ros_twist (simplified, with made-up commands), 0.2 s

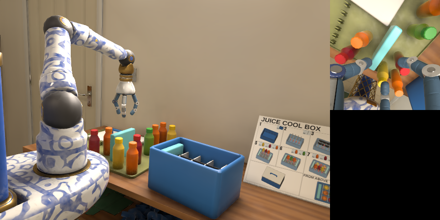R 508 146 227, 0 0 -100, 7 -100 0, 54, tips 0 -35 146, 30 17 147, -30 17 147. Base. Camera -398 -620 493, 84 51 -20, 53 -85 6

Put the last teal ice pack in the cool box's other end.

twist: {linear: {x: 0.008, y: 0.028, z: -0.048}, angular: {x: -0.04, y: -0.03, z: -0.26}}
gripper: {position: 0.054}
thumb: {thumb_x: 0.000, thumb_y: 0.000, thumb_z: 0.000}
index: {index_x: 0.000, index_y: 0.000, index_z: 0.000}
middle: {middle_x: 0.000, middle_y: 0.000, middle_z: 0.000}
cmd_vel: {linear: {x: 0.000, y: 0.000}, angular: {z: 0.00}}
